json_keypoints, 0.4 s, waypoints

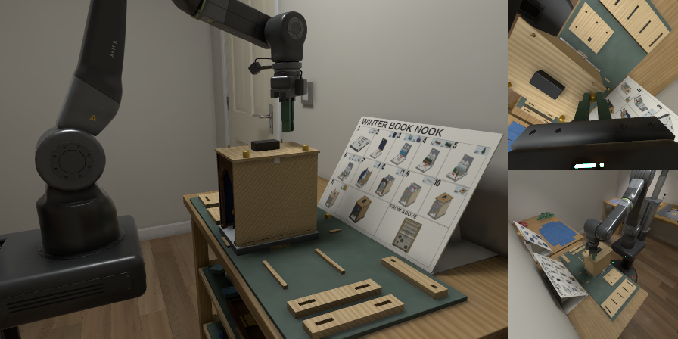R 547 5 264, 0 -1 -100, 72 70 0, 13. Base. Camera 143 -770 377, 36 90 -24, 92 -38 -3
{"arm": {"points": [546.7, 6.7, 384.2, 535.4, -6.0, 264.2, 558.8, 16.9, 264.1]}, "base": [0.0, 0.0, 0.000]}

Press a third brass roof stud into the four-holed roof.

{"arm": {"points": [536.0, 21.2, 373.3, 528.5, 14.2, 253.3, 542.7, 28.4, 253.3]}, "base": [0.0, -0.1, 0.000]}
